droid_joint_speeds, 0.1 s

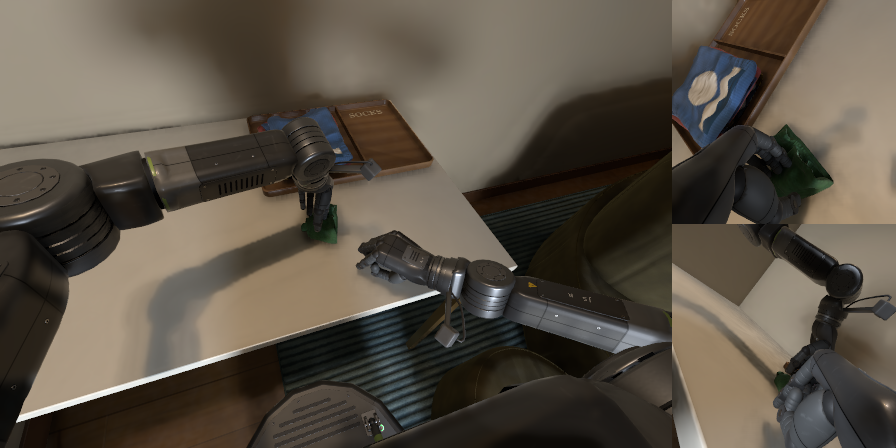R joints -15 67 -21 131 -27 -4 74, 353 -145 818, 44 41 -80, 58 54 60, 0, tips 21 44 81, 18 48 125, 6 44 74, -10 40 66, -22 39 60. L joints 89 -1 -97 75 70 -72 55, 479 -92 827, -28 13 -95, -86 40 31, 31, tips 15 -24 124, 21 -70 125, 4 -70 125, -13 -70 122, -28 -72 109. Torso joints 241. Base. Head -17 49. Camera 109 14 1324, 56 -22 -80, -30 -95 5

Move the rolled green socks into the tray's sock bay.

[0.00, 0.00, 0.00, 0.00, 0.00, 0.00, 0.00, 1.00, 0.000, 0.000, 0.000, 0.000, 0.000, 0.000, 0.000, 0.000, 0.000, 0.000, 0.000, 0.000, 0.000, 0.000, 0.000, 0.00, 0.07, -0.03, 0.17, -0.13, 0.03, 0.15, 0.60, 0.000, 0.028, 0.000, 0.000, -0.020, 0.000, 0.000, -0.020, 0.000, 0.000, -0.021, 0.000, 0.000, -0.030, 0.000, 0.000, 0.000, 0.000, 0.00, 0.00, 0.00]
